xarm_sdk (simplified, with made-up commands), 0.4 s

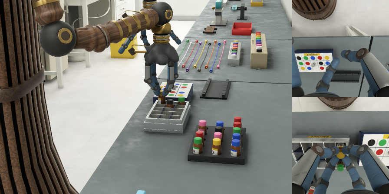R 480 -2 95, 0 0 -100, 75 66 0, 16, tips 0 -17 179, 19 0 178, 0 19 179, -18 0 179. L 398 321 173, 1 0 -100, -65 76 0, 12, tips 0 16 179, 146 0 158, 0 -16 179, -146 0 158. Camera 676 -1697 625, -14 94 -31, 99 14 -2
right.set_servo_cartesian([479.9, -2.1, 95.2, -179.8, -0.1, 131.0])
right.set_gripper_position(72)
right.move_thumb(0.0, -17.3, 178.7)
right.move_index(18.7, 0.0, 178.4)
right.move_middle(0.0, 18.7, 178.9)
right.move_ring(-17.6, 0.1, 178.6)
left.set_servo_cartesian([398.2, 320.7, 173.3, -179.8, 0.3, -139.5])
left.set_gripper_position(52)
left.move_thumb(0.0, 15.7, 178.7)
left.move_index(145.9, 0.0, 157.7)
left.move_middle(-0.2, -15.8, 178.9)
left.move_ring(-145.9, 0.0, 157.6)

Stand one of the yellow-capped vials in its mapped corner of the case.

right.set_servo_cartesian([479.6, -2.5, 74.7, -179.9, -0.1, 131.0])
right.set_gripper_position(9)
right.move_thumb(0.0, -5.9, 172.4)
right.move_index(1.4, -0.1, 168.1)
right.move_middle(0.0, 0.4, 168.3)
right.move_ring(-0.3, 0.1, 168.3)
left.set_servo_cartesian([398.4, 320.6, 173.4, -179.8, 0.3, -139.5])
left.set_gripper_position(51)
left.move_thumb(0.0, 15.7, 178.2)
left.move_index(145.8, 0.0, 157.7)
left.move_middle(-0.3, -16.3, 178.8)
left.move_ring(-145.6, 0.0, 157.9)
